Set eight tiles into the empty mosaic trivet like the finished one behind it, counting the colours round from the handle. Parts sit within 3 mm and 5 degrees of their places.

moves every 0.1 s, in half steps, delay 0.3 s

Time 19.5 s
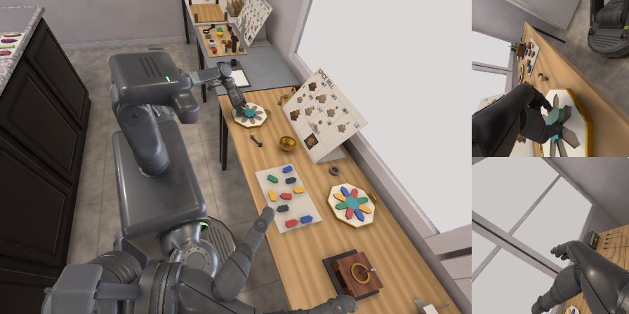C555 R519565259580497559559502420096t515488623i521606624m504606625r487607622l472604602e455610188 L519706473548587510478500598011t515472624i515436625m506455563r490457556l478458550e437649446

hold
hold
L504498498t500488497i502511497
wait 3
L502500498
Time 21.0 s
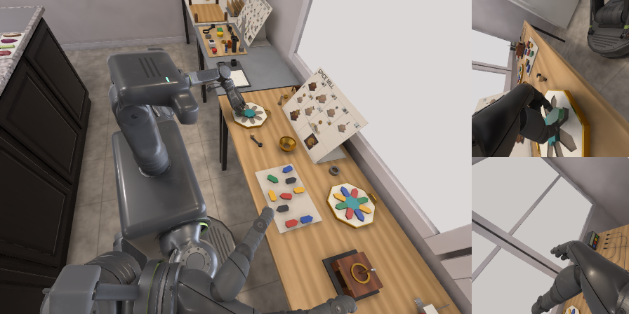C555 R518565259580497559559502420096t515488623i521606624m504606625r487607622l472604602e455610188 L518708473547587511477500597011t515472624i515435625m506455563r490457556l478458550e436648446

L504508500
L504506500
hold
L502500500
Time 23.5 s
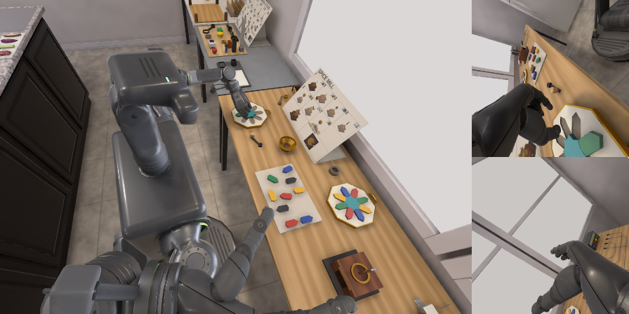C555 R518565259580497559559502420096t515488623i521606624m504606625r487607622l472604602e455610188 L526697453548587509482500598019t514477624i515429625m507456574r490460565l478461559e432644447

L543490389500508500500
L545490387500508500500
L545494389498508500500
L545498387498508500500
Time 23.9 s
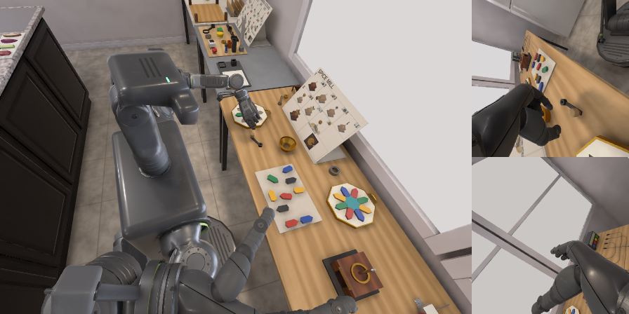C555 R519565259580497559559502420096t515488623i521606624m504606625r487607622l472604602e455610188 L535694431548587507487500599020t515478624i515429625m507456574r490460566l479461559e437647447

L545500387500508500500
L543500389500506500500e565526482
L543502389500506500500e569526479
L543506387500508500500e574528473
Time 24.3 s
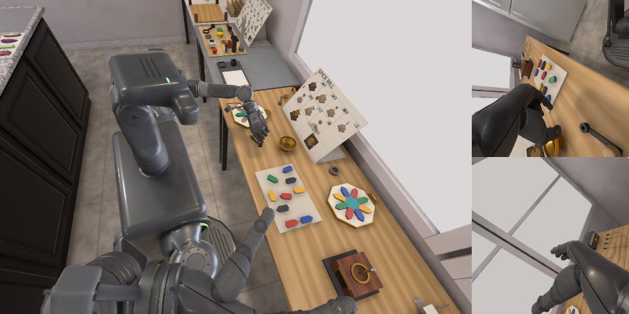C555 R519565259580497559559502420096t515488623i521606624m504606625r487607622l472604602e455610188 L543693408548588504492500600020t515478624i515429625m507456574r490460566l479461559e448654444

L543510387500508500500
L543510391498508498500
L543514389498508498500
L543520391500508500500
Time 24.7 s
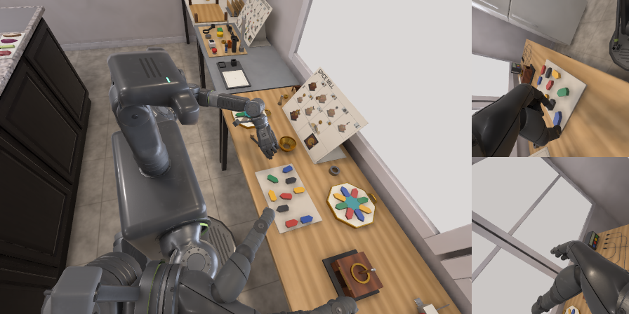C555 R519565259580497559559502420096t515488623i521606624m504606625r487607622l472604602e455610188 L551694386548588502497499600020t515478624i515429625m507456574r490460566l479461559e463659439

L543524391500506500500
L538530401500506500500
L531534418500506500500
L522534444
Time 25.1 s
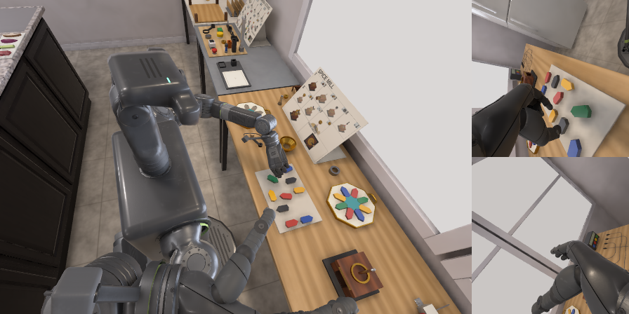C555 R519565259581497559559502420096t515488623i521606624m504606625r487607622l472604602e455610188 L559697366548588499502500600020t515478624i515429625m507456574r490460566l479461559e475664431

L514530469
L505522490
hold
L500502502
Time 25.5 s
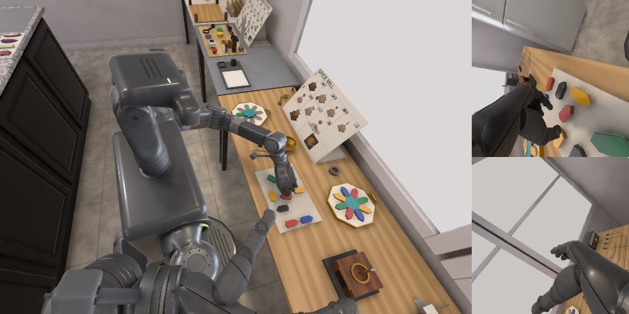C555 R519565258581497559559502420096t515488623i521606624m504606625r487607622l472604602e455610188 L565704348548588498506499600020t515478624i515429625m507456574r490460566l479461559e487670419

hold
hold
hold
hold
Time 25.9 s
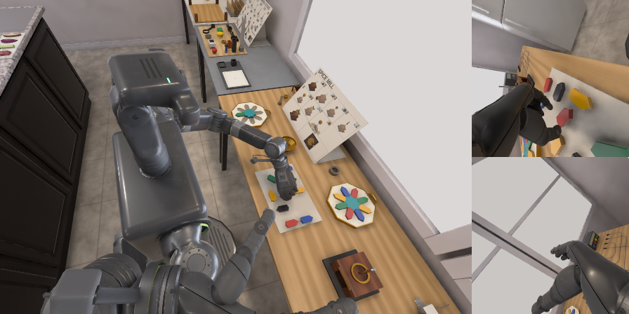C555 R519565258580497559559502420096t515488623i521606624m504606625r487607622l472604602e455610188 L566706347548588498506499600020t515478624i515429625m507456574r490460566l479461559e486671419

hold
L500500504
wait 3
L502508502498502500500
L504518502
L502528502498500500500
L502530502t500498500i500503500
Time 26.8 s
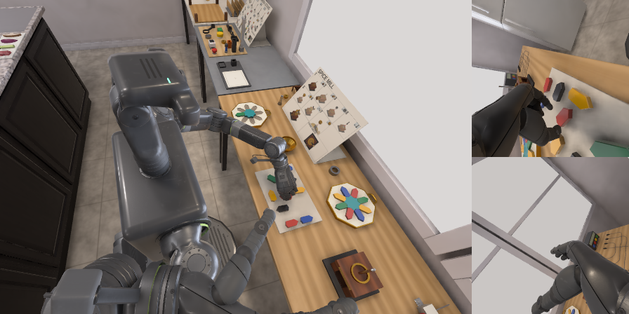C555 R519565258580497559559502420096t515488623i521606624m504606625r487607622l472604602e455610188 L565706347548588498506499600020t515478624i515429625m507456574r490460566l479461559e486671419

L500524502t500492500i500508500
L502514502t500497500i500504500
L500508502t500495499i500505499m500500499r500500499l500500499
Lt501491498i501509497m500500497r500500497l501500498
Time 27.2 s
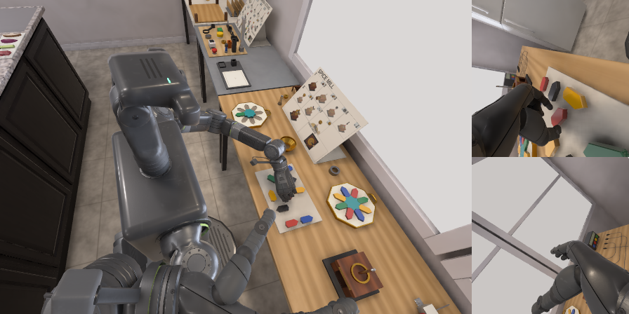C555 R519565258580497559559502420096t515488623i521606624m504606625r487607622l472604602e455610188 L566710347548588497506501600020t515478624i515429625m507456574r490460566l479461559e485672418

Lt501487497i502512497l501499497
Lm500500497r500500497
Li501511497m500500497r500500497l501500497
L500494504m500500497r500500497l500500498
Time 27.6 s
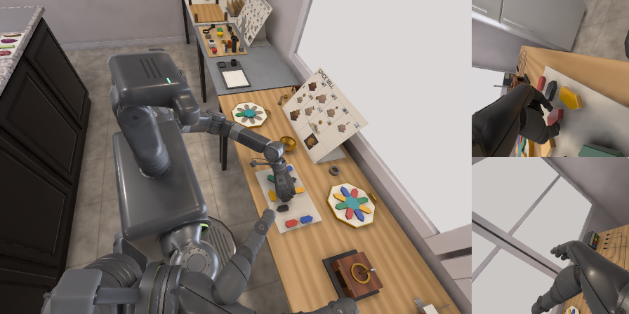C555 R519565258580497559559502420096t515488623i521606624m504606625r487607622l472604602e455610188 L566712347548587497506501600012t515473624i515435625m507456573r490460564l479461558e485673418

L500484504m500500497r500500497l500500498
L497466514500496500500m500500497r500499497l500500498
L492450531500492500500
L483442553500486500500m500500497r500499498l500499498
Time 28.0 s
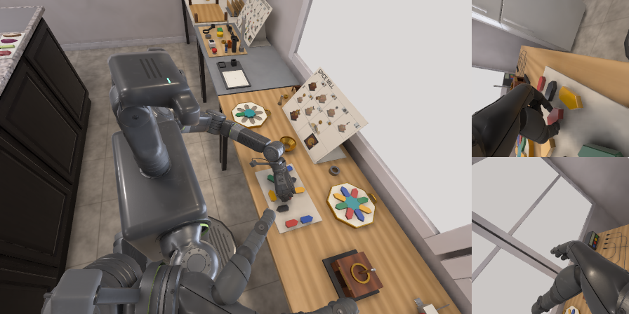C555 R519565258580497559559502420096t515488623i521606624m504606625r487607622l472604602e455610188 L566712347548588497506500600011t515472624i515435625m507456568r490460560l479460555e485673418

L477444576500480500500
L468454592500476500500
L467462602500474500500m500499498r499499499l500499499
L465470605500474500500e424466557
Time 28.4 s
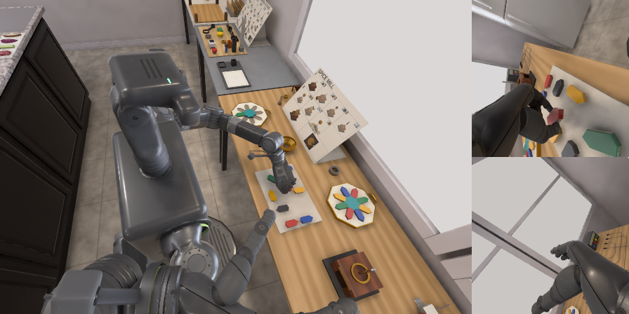C555 R519565258580497559559502420096t515488623i521606624m504606625r487607622l472604602e455610188 L563702354549587500499500600011t515472624i515435625m507456565r490459557l479460552e482670423

L465478605500472500500e423464551
L465484607500472502500
L465488607500472502500
L465490607500472500500
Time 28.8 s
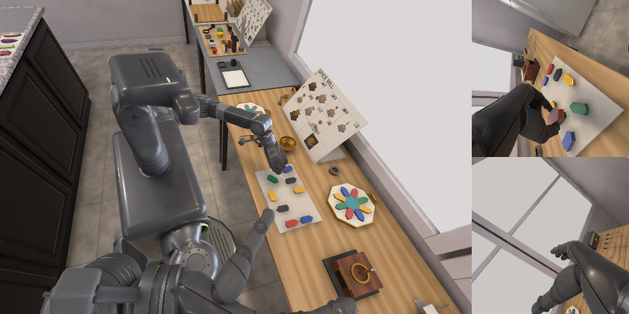C555 R519565259580497559559502420096t515488623i521606624m504606625r487607622l472604602e455610188 L555695377548587510479500598012t515472624i515435625m507455562r490458556l478459551e465662437

L465492605500472500500
L467496604500472500500
L467498606500472502500
L467502606500472502500
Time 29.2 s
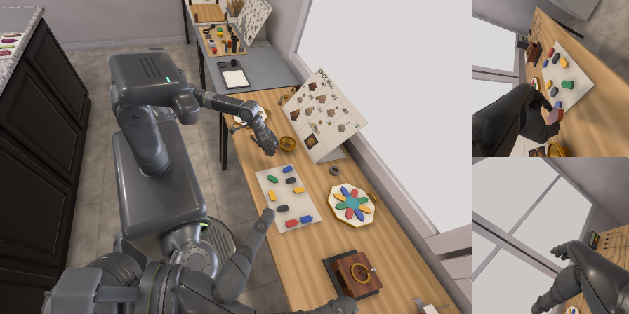C555 R519565259580497559559502420096t515488623i521606624m504606625r487607622l472604602e455610188 L548693396545587518463500593012t515472624i515435625m507455562r490458556l478459551e453657442

L467504606500472500500
L465508605500472500500
L465510605502472500500
L467512604502472502500
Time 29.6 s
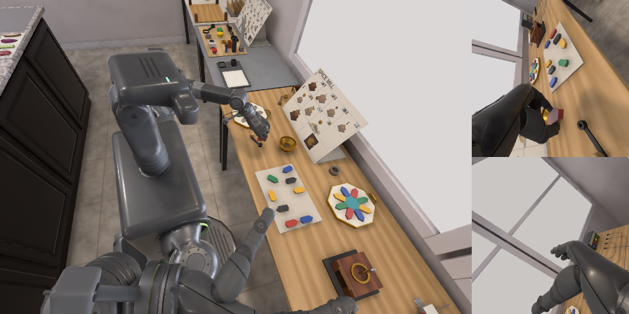C555 R519565259580497559559502420096t515488623i521606624m504606625r487607622l472604602e455610188 L540693420540588527443500582012t515472624i515435625m507455562r490458556l478459551e435647446

L467516604502472500500
L467522602500472500500
L467530602500472500500
L472534592500474500500
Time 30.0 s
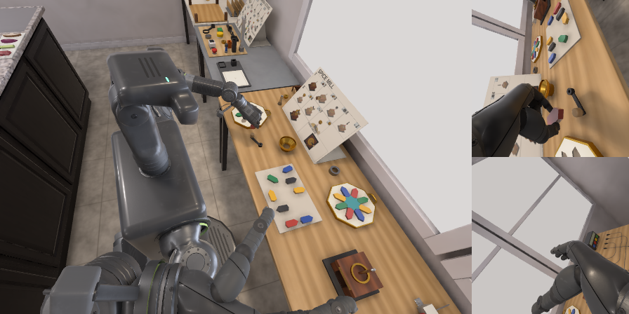C555 R519565259580497559559502420096t515488623i521606624m504606625r487607622l472604602e455610188 L533695441534587535429500570012t515472624i515435625m507455562r490458556l478459551e426639447

L477540578502478502500
L483540553502486502500
L492534529
L499522510500496500500
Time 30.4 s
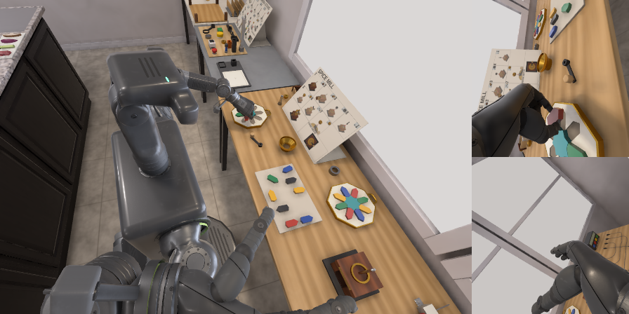C555 R518565259580497559559502420096t515488623i521606624m504606625r487607622l472604602e455610188 L527701458528587539418501558012t515472624i515435625m507455562r490458556l478459551e422635447

L502510500
hold
hold
hold
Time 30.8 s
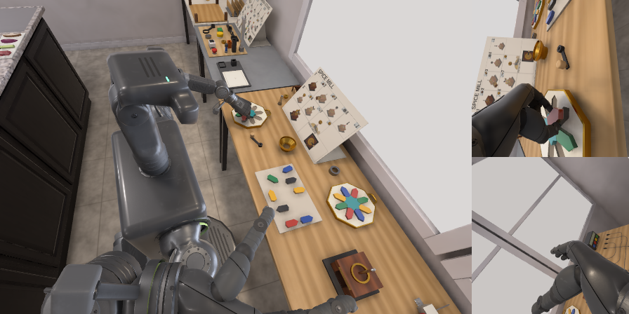C555 R519565259580497559559502420096t515488623i521606624m504606625r487607622l472604602e455610188 L525707464526587541415500553012t515472624i515435625m507455562r490458556l478459551e422637446

hold
hold
L504498498
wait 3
L502500498
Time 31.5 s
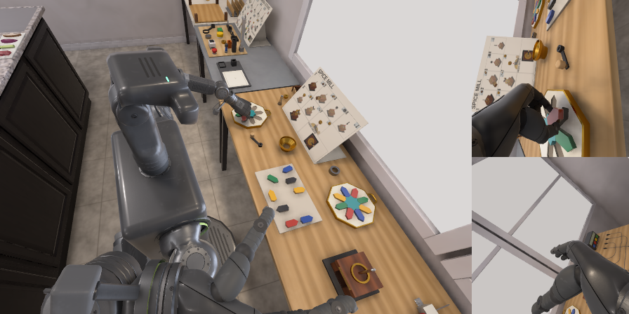C555 R519565259580497559559502420096t515488623i521606624m504606625r487607622l472604602e455610188 L525707463526587541415500553012t515472624i515435625m507455562r490458556l478459551e422637446

L502502498500502500500
L502504498
L502506500500502500500
L502508500
L502510500
L502510500
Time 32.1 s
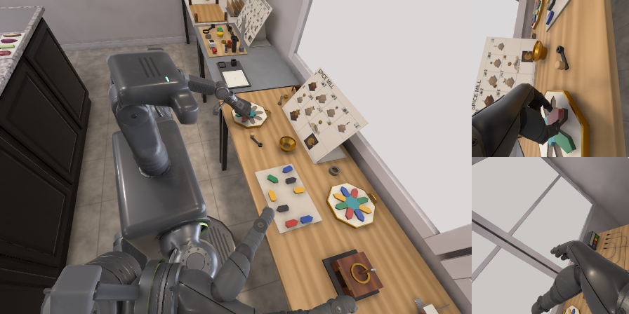C555 R519565259580497559559502420096t515488623i521606624m504606625r487607622l472604602e455610188 L525708463526587541416500554012t515472624i515435625m507455562r490458556l478459551e423638446

L502510502
L504510500
L504506500
hold
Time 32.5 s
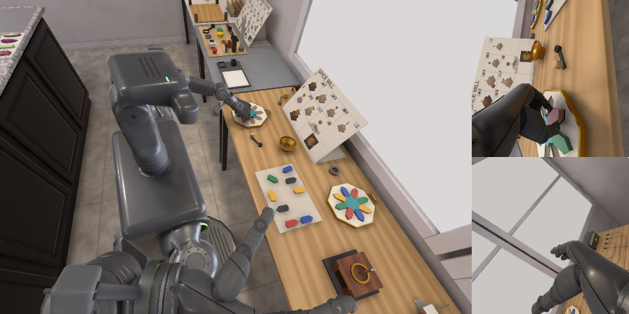C555 R519565259580497559559502420096t515488623i521606624m504606625r487607622l472604602e455610188 L525710463526587541416500554012t515472624i515435625m507455562r490458556l478459551e423638446

hold
hold
hold
hold
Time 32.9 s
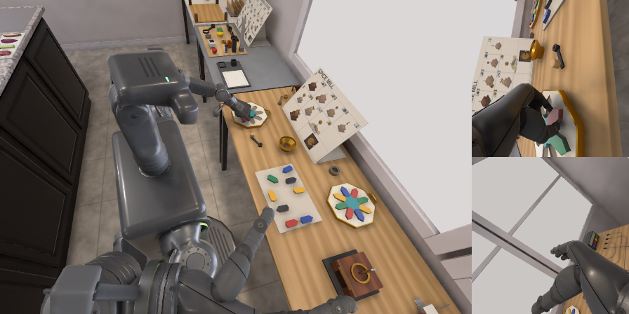C555 R519565259580497559559502420096t515488623i521606624m504606625r487607622l472604602e455610188 L525711463526587541416500554012t515472624i515435625m507455562r490458556l478459551e423639446

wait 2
L502498500t501491498i502508498r500499500
Lt500497499i500503499
Lt500501500i500499500r500501500
Lt500501500i500499500r500501500
Lt500502500i500498500
Lt500502500i500498500
Lt500503500i500497500
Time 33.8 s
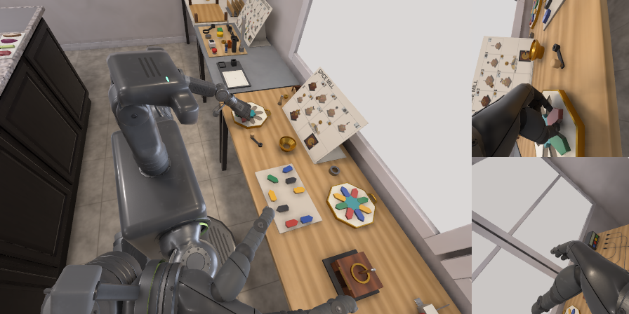C555 R519565259580497559559502420096t515488623i521606624m504606625r487607622l472604602e455610188 L525711463526587541416500554014t515473624i515434625m507455562r490458556l478459551e423639446

Lm500501505r500501502l501502502
L502492498i500498500m500501506r500501506l501502505
L504482496t500501500m500500506l501502505
L509466487500502500500i500499500m499500506l500500502
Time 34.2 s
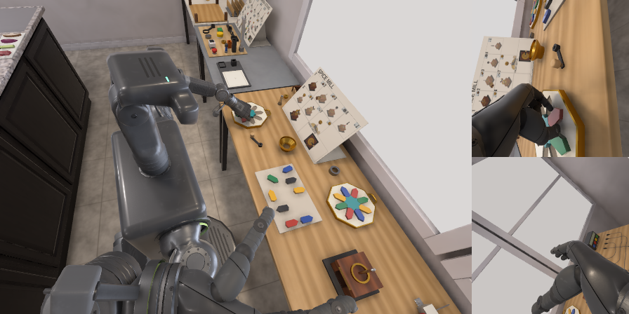C555 R519565259580497559559502420096t515488623i521606624m504606625r487607622l472604602e455610188 L525711463526587541416500554018t515476624i515431625m507455563r490459556l478459551e423639446

L520450471500506500500m499500505r500500502l500500502
L533444448500510500500m500501504r500500502
L545446425500514500500m500500502r500500502
L554458408500518500500r500500502l500500502
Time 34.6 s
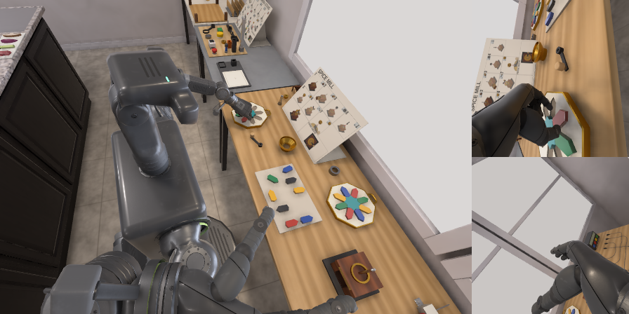C555 R519565259580497559559502420096t515488623i521606624m504606625r487607622l472604602e455610188 L526707462527587541416500555019t514477624i515429625m506456571r490460562l479461556e423638446

L560466402500520500500m500500501r500500502
L562476400500518500500
L562482400500518500500l501500501
L560490400498520500500
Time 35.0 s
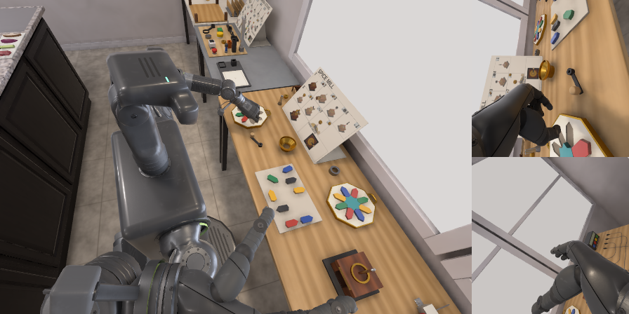C555 R519565259580497559559502420096t515488623i521606624m504606625r487607622l472604602e455610188 L535697447531587538423500563019t514477624i515429625m506456574r490460565l478461558e426640447

L560494400498520500500
L559498398500520500500
L561502398500518500500
L561506398500520500500
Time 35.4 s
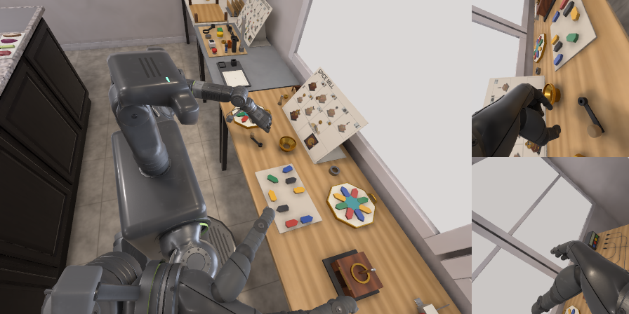C555 R519565259580497559559502420096t515488623i521606624m504606625r487607622l472604602e455610188 L546694427536587533432500573019t514477624i515429625m506457574r490460566l479461560e438650446

L560512400500520500500
L560516400500520500500
L560524402500518500500
L554530410500516500500e571524459
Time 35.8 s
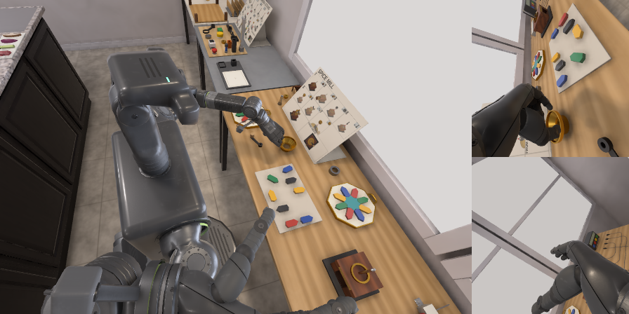C555 R519565259580497559559502420096t515488623i521606624m504606625r487607622l472604602e455610188 L558694406540587528442500581019t514477624i515429625m506457574r490460566l479461560e454659441

L543538425500514500500
L531538450500510500500
L518536471498506500500
L507524491
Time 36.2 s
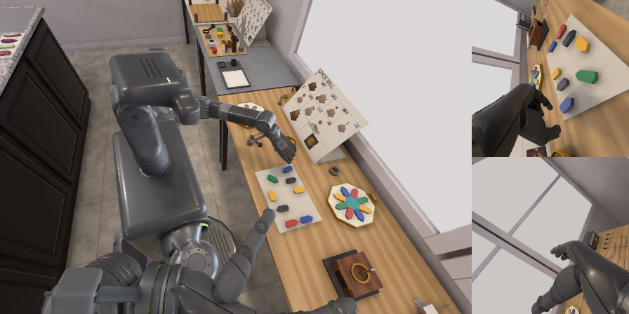C555 R519565258581497559559502420096t515488623i521606624m504606625r487607622l472604602e455610188 L570700387542587524452500588019t514477624i515429625m506457574r490460566l479461560e470666433

hold
hold
hold
hold
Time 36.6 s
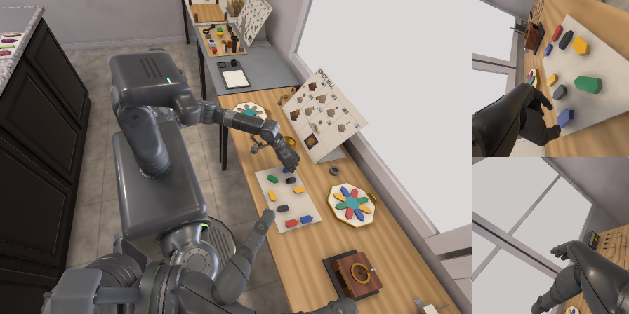C555 R519565258580497559559502420096t515488623i521606624m504606625r487607622l472604602e455610188 L573706381543588522455500589019t514477624i515429625m506457574r490460566l479461560e475669428

hold
hold
L502500504
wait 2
L500500502
hold
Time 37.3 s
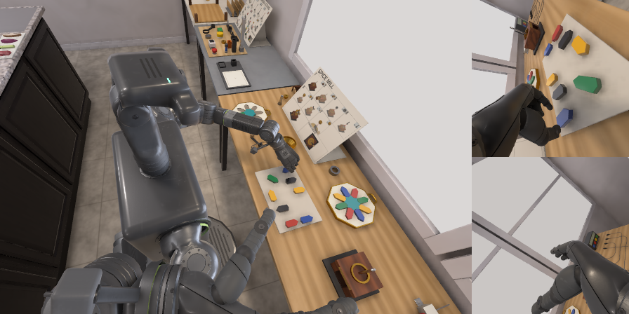C555 R519565258580497559559502420096t515488623i521606624m504606625r487607622l472604602e455610188 L573706381543588522455500589019t514477624i515429625m506457574r490460566l479461560e475669428

hold
L502510502
L502518502
L500528502
L500530502t501498500i500502500
L500526500t501493500i500507500
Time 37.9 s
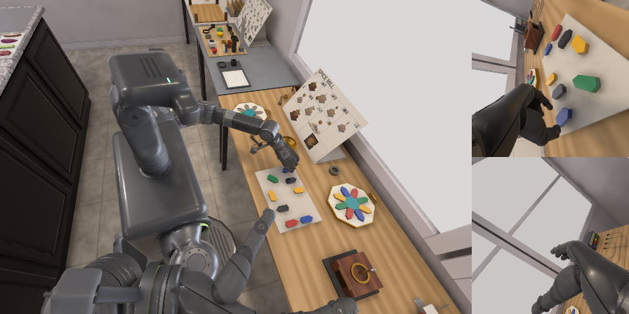C555 R519565258580497559559502420096t515488623i521606624m504606625r487607622l472604602e455610188 L573707382543588521455500589019t514477624i515429625m506457574r490460566l479461560e475669428

L502516500t500498500i500504500
Lt500495499i500505499m500500499r500500499l500500499
Lt501491498i501508498m500500497r500500497l500500497
Lt501488497i501511497
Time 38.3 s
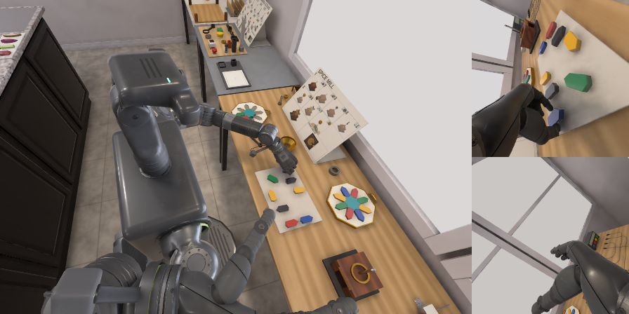C555 R519565258580497559559502420096t515488623i521606624m504606625r487607622l472604602e455610188 L573712382543588521455500589013t515473624i515433625m506457574r490460566l479461560e474671427

Lm500500497r500500497l501499497
Lt501489497i502511497m500500497r500500497
L500494502m500500497l501499498
L500482504500498500500m500500497r500500497l500500498
L495466514500494500500m500500497l500500498
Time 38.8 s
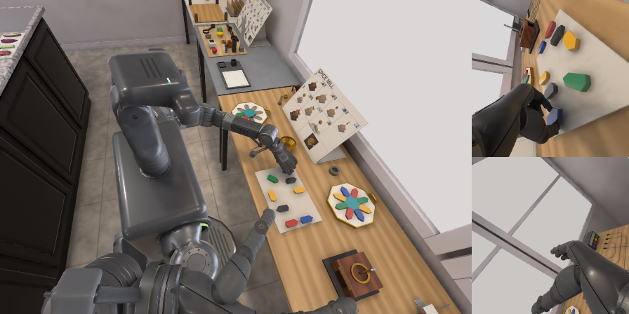C555 R519565258580497559559502420096t515488623i521606624m504606625r487607622l472604602e455610188 L573713382543588522455500589010t515471624i515435625m507457571r490460563l479461556e474671427

L488450531500486500500
L479444551500476500500m500500497r500499498l500499498
L473446570500466500500
L465456582500460500500
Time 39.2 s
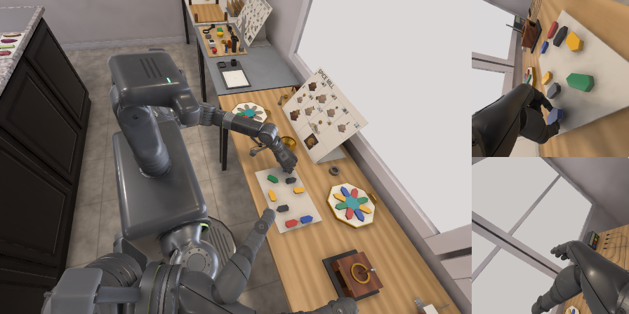C555 R519565258580497559559502420096t515488623i521606624m504606625r487607622l472604602e455610188 L572709382543588522454500589010t515471624i516435625m507457567r490460559l479460554e474670428

L463468585500460500500m500499498r500499498l500499499
L463476585500458500500
L465482584500458502500
L465486584500460500500m500499500r499499499
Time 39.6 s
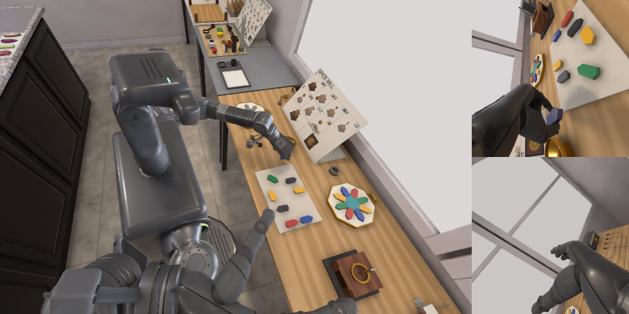C555 R519565258580497559559502420096t515488623i521606624m504606625r487607622l472604602e455610188 L567699395538587531436500577010t515471624i516435625m507457564r490459557l478459552e466666434

L465490584500460500500
L465492584500460500500
L465496584500458502500
L466500586502458502500
